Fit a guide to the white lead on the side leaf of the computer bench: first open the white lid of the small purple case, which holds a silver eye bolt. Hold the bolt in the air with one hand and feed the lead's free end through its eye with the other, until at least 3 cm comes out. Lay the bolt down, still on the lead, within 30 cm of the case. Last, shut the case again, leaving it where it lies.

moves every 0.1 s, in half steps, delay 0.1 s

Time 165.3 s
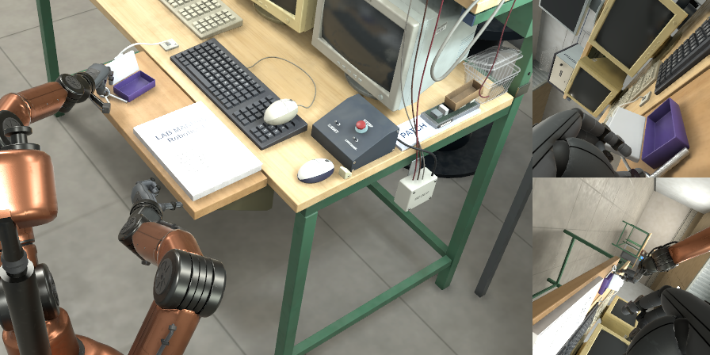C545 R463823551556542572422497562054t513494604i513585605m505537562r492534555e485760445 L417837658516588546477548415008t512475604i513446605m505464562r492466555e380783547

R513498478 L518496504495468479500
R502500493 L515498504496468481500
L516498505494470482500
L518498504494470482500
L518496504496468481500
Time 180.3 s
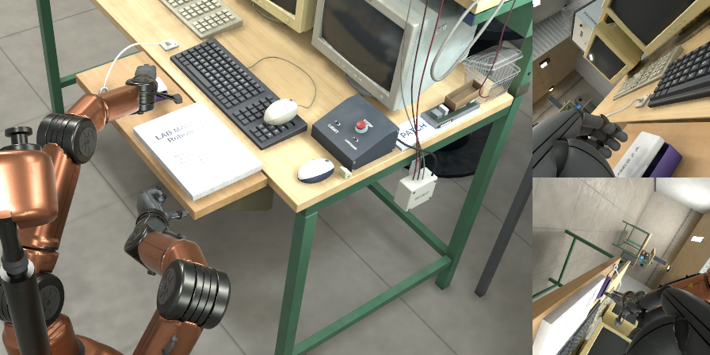C545 R466823546555543572422497562054t513494604i513585605m505537562r492534555e487759440 L444835659505590543514543411051t512492605i517428605m503428605r489428603e414783550

L485426459
L479420444
L475420439
L480444453
L492478479
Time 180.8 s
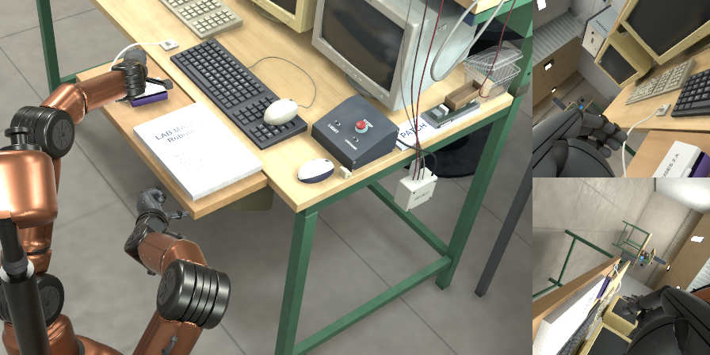C545 R466823546555542572422497562054t513494604i513585605m505537562r492534555e487759440 L439815647505590544514543411052t512493605i517428605m503428605r489428603e406768538

hold
hold
hold
L499498498
L501508504
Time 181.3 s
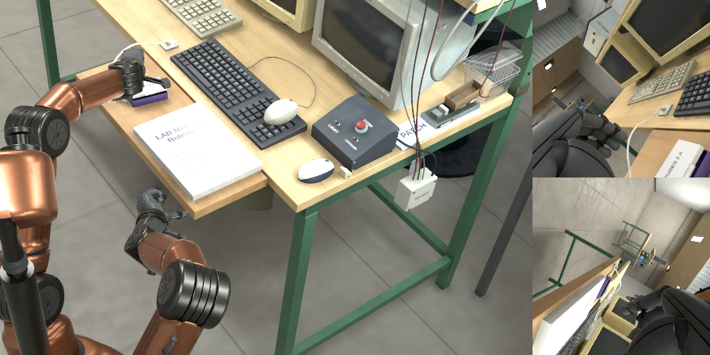C545 R466823546556542572422497562054t513494604i513585605m505537562r492534555e487759440 L439814646505590543514542411052t512493605i517428605m503428605r489428603e405766536

L510540517494500502500
L519574533488498504500
L524590539486498505500
L522586536489500505500
L512568531
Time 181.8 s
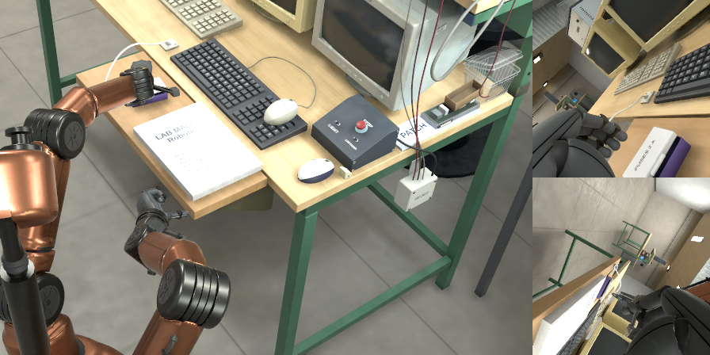C545 R466823546556543571422497562054t513494604i513585605m505537562r492534555e487759440 L443830652502593536513535407052t512493605i517428605m503428605r489428603e410775544

L503548525
L499528513500500500500
L498516504
L500512500
L500512500
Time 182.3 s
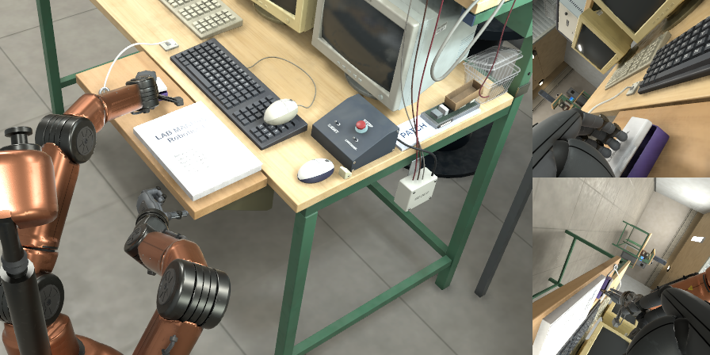C545 R466823546556542572422497562054t513494604i513585605m505537562r492534555e487759440 L444841657501594534513534407052t512493605i517428605m503428605r489428603e414783550

L500512500
L500510500
hold
L500508500
hold
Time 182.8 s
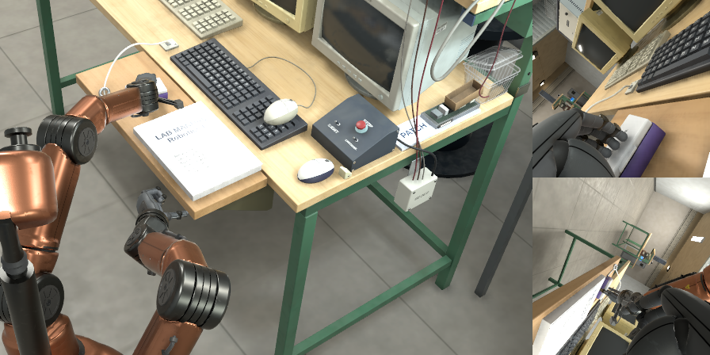C545 R466823545556542572422497562054t513494604i513585605m505537562r492534555e487759440 L444842657501594535513535407053t512493605i517428605m503427605r489428603e414784551

hold
L500498500m501501501
L500488500
L500468497m501502501
L499448488t500506500i500494500m500494500r500494500
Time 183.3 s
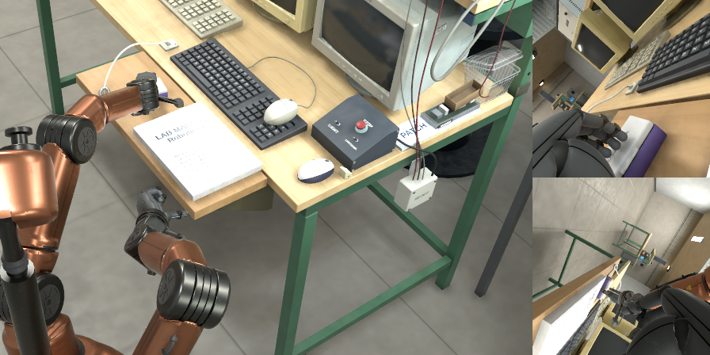C545 R466823546555543571422497562054t513494604i513585605m505537562r492534555e487759440 L444841657501594534513534407053t512493605i517428605m504428605r489428603e414784550

L497438472t500518499i500485500m499482500r500485500
L500434456t500518498i500485499m499481499r500485499
L499430441i500489498r500489499
L499428434r500493499
L495428432
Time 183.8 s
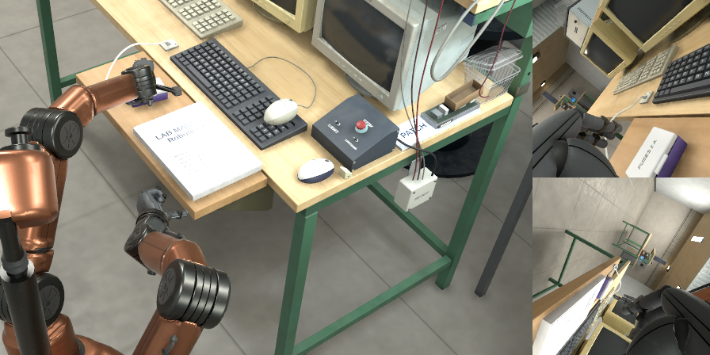C545 R466823546555543572422497562054t513494604i513585605m505537562r492534555e487759440 L444823646501594535513534407081t512511603i517412605m503409605r489411602e409772542

L498434437
L499460461
L501486487
L500500500
hold
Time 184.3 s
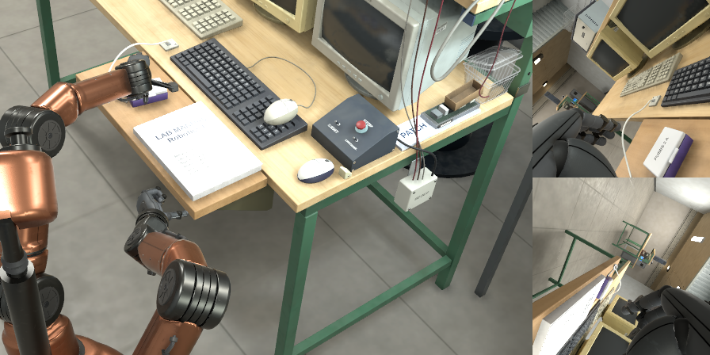C545 R466823546556543572422497562054t513494604i513585605m505537562r492534555e487759440 L443812635501594535513534407081t512512603i517410604m503409605r489408602e403763532

hold
hold
hold
hold
hold
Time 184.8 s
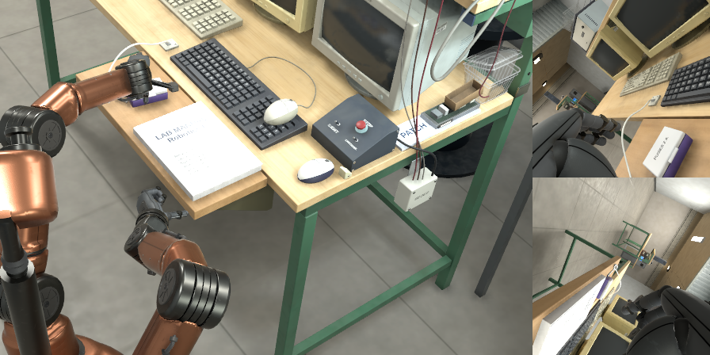C545 R466823546556542572422497562054t513494604i513585605m505537562r492534555e487759440 L443812635501594534513534407081t512512603i517410604m503409605r489408602e403763532

hold
hold
hold
hold
hold
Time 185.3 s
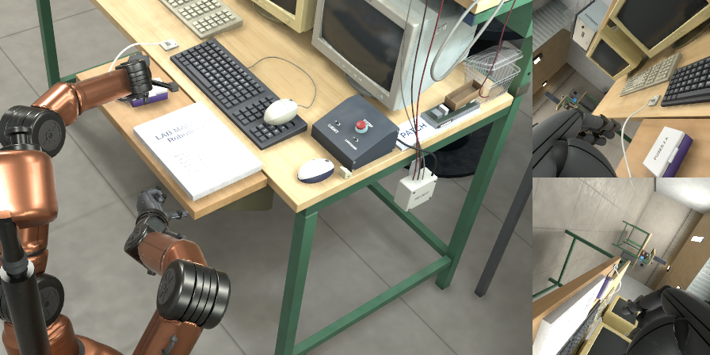C545 R466823546556542572422497562054t513494604i513585605m505537562r492534555e487759440 L443812635501594534513534407081t512512603i517410604m503409605r489408602e403763532

done
